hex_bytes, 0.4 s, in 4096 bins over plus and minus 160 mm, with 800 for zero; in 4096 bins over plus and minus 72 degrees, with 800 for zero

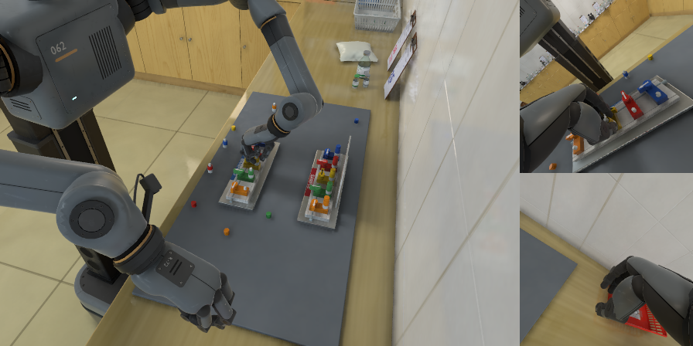R -83 505 247, 1 100 0, 93 -1 -37, 28, tips 17 24 123, 25 68 125, 6 69 124, -13 40 67. L -6 680 780, 0 100 0, 97 0 -25, 8, tips 24 -35 123, 25 -63 125, 6 -56 124, -14 -43 56. Base. Camera 755, 0 69 72, 100 0 0

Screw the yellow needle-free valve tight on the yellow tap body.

800800800800800800B61800800800800800800800800800800800800800800800800800800C957BF83380D8047E180580076C806800814856801800801
